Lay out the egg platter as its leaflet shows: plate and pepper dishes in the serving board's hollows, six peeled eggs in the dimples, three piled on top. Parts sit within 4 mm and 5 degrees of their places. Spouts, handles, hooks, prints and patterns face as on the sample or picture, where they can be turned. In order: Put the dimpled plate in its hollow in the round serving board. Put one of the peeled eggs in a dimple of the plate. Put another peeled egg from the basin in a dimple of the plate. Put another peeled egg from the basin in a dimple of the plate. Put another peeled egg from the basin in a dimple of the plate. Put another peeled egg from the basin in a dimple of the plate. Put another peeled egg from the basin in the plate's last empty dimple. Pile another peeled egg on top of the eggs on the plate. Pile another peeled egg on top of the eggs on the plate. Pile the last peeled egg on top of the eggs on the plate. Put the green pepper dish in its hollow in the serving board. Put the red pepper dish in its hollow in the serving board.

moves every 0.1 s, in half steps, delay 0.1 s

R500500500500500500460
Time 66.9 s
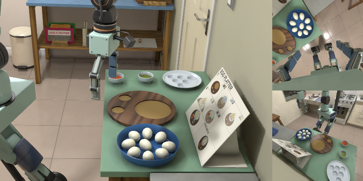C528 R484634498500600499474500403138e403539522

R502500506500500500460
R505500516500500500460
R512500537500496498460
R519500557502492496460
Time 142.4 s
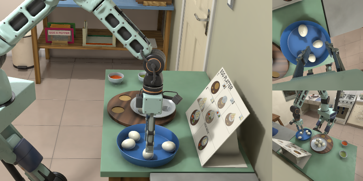C528 R522688506500600491501491400063e453565528

hold
hold
R500506500
R500514498
R500522498500502500500
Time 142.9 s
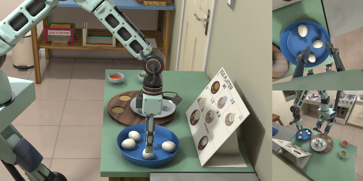C528 R522689506500600491501491400063e453566528

R500528496
R500530496
R498524498
R500514500
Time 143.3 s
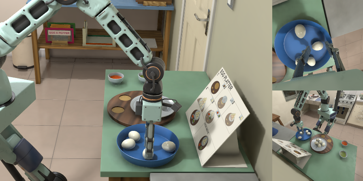C528 R522694505500600491500491400063e455569528

R500510500
hold
hold
hold
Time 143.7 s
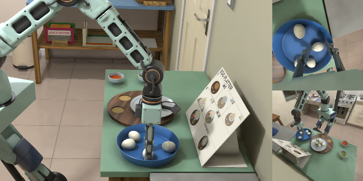C528 R521696505500600491500491400063e456570528

R500500500500500500484
hold
hold
hold
hold
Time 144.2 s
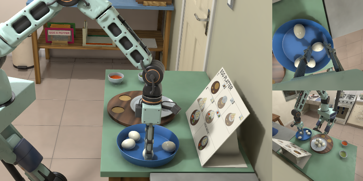C528 R521696505500600491500491400048e456570528

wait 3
R500492500
R500484500
R500470502
R502460508
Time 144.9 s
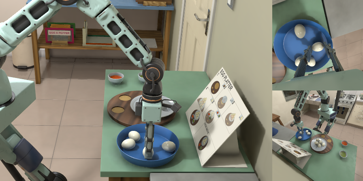C528 R521694505500600491500491400048e456569528

R507450524
R512452543500502500500
R519466569500506500500
R524482593502508500500
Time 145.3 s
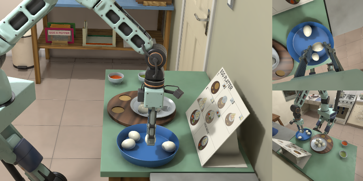C528 R524683515501600491498491400048e452565532

R529494607504510500500
R531498614504512500500e513526555
R531502616504512500500
R531502616504512498500
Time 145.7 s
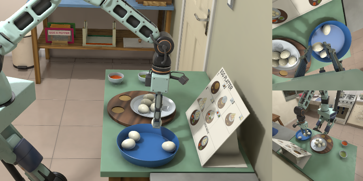C528 R531682539500600493490493401048e454570543

R531500614504514498500
R531500614504514498500
R531500612504512498500
R527502599504510500500
